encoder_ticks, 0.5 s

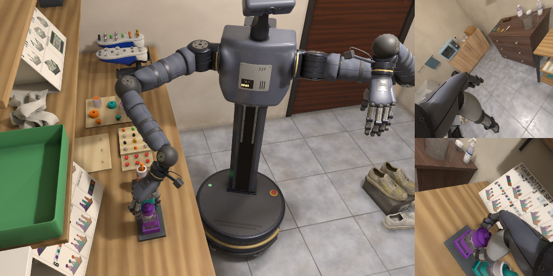R joints 86 47 -106 91 49 -76 103, 611 -328 122, -1 0 -100, 69 -73 0, 56, tips 15 11 124, 24 81 125, 5 83 126, -10 42 58, -22 40 53. L joints 113 79 -69 118 91 -98 39, 420 354 470, 0 0 -100, -100 0 0, 96, tips 15 12 123, 21 -106 124, 4 -106 125, -13 -107 122, -28 -104 102. Torso joints 739. Base. Camera 1352 -9 1184, -73 -10 -68, -15 99 1
3031,2583,837,3084,2603,1182,3215,56,15,11,124,24,81,125,5,83,126,-10,42,58,-22,40,53,3335,2947,1268,3392,3088,931,2489,96,15,12,123,21,-106,124,4,-106,125,-13,-107,122,-28,-104,102,739,0,0,2048

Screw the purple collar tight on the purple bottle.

3073,2708,774,3099,2735,1606,2596,53,15,12,124,24,81,125,6,81,126,-10,41,64,-22,40,58,3334,2948,1267,3392,3087,933,2488,96,15,12,123,21,-106,124,4,-106,125,-13,-107,122,-28,-104,102,741,0,0,2048
